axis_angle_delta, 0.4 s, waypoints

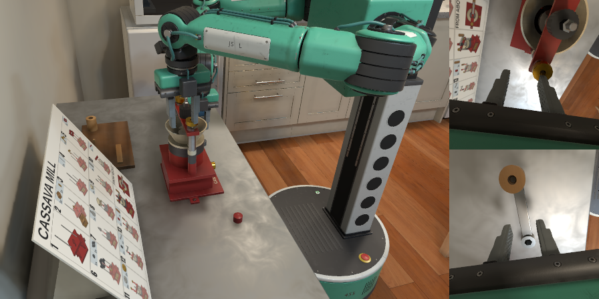R 552 -11 45, 1 0 -100, -100 -5 0, 36. L 652 290 241, -1 -1 -100, -98 -17 1, 42. Camera 771 1032 655, -24 -80 -55, -97 26 5

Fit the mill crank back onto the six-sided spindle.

right position: 0.1 0.2 0.0; rotation: -0.60 0.61 0.52 0.1
left position: 1.6 -2.4 -0.6; rotation: 0.84 -0.55 -0.05 0.6; gripper: 4.2
